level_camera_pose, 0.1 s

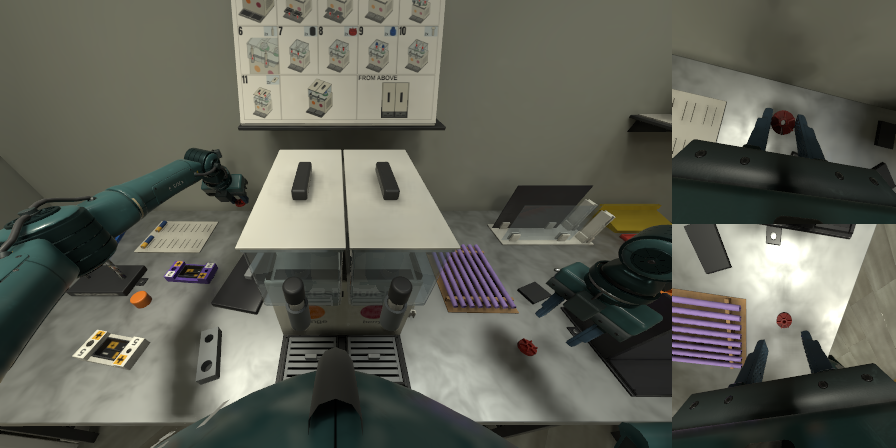R 427 429 194, 0 100 0, 35 0 -94, 48. L -318 428 608, 2 87 50, 100 -3 1, 32. Base. Head 0 41. Camera 532, 0 66 75, 100 0 0
R607607299500600500535500406048 L420607402502587550600497501032 B500500500 E500500

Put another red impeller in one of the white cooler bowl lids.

R606606299500600500535500406048 L421606401502587550600497501000
